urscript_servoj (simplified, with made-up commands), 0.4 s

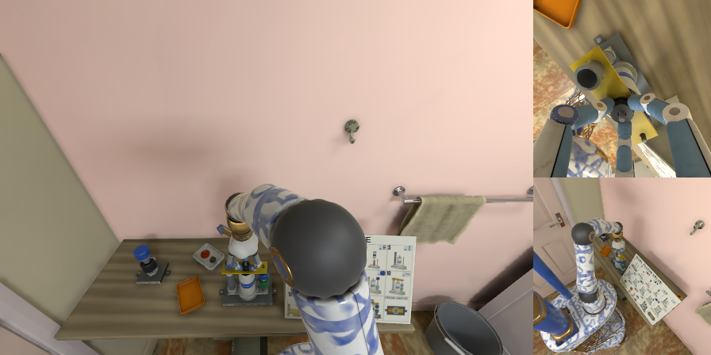R joints -47 19 -19 111 7 52 87, 414 212 177, 0 0 -100, 46 -89 0, 22, tips 0 -19 146, 18 6 146, -14 12 146. Torso joints 532. Base. Camera 29 150 775, 83 -1 -55, -2 -100 0
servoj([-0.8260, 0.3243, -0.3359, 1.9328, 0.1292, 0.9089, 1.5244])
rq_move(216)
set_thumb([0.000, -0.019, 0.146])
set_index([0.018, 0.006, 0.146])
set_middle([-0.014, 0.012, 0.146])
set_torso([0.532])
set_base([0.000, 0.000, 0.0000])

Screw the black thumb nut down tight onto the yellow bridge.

servoj([-0.8694, 0.3275, -0.3864, 1.9360, 0.1491, 0.9065, 1.8601])
rq_move(243)
set_thumb([0.000, -0.004, 0.139])
set_index([-0.003, 0.005, 0.136])
set_middle([-0.002, -0.006, 0.136])
set_base([0.000, 0.000, -0.0001])
